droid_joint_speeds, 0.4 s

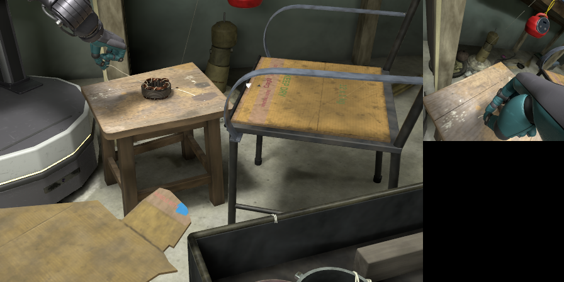R joints 0 65 11 40 -79 -94, 441 120 475, -24 3 -97, 8 100 2, 0, tips 18 43 120, 21 54 120, 5 29 74, -8 26 70, -17 29 63. Torso joints 373. Camera 1339 -636 939, -50 69 -53, 81 58 -1

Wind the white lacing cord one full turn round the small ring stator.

[0.25, 0.04, 0.000, 0.10, 0.45, 0.03, 1.00, 0.000, 0.000, 0.000, 0.000, 0.000, 0.000, 0.000, 0.000, 0.000, 0.000, 0.000, 0.000, 0.000, 0.000, 0.000, 0.000]
